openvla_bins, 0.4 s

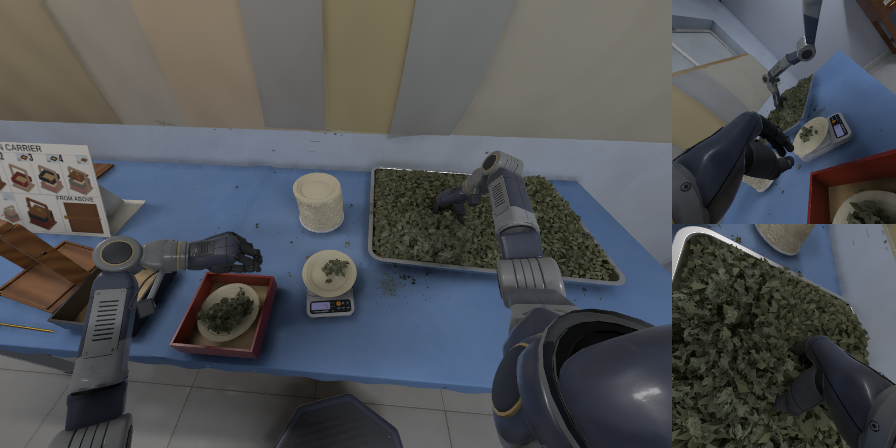R 368 -11 783, 24 73 63, -75 -27 60, 37, tips 15 19 124, 21 71 126, 4 71 126, -12 72 122, -27 71 109. L -197 102 563, 45 40 80, -85 46 25, 4, tips 15 -37 125, 23 -56 126, 6 -56 125, -10 -40 66, -22 -39 60. Base. Head -12 47. Camera 1383, 0 -68 -73

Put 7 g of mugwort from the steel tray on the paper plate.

130 129 127 122 135 121 57 128 132 128 128 123 128 128 122 128 128 122 128 128 123 128 128 128 128 128 128 128 10 128 128 128 128 128 128 128 128 128 128 128 128 128 128 128 128 128 128 128 128
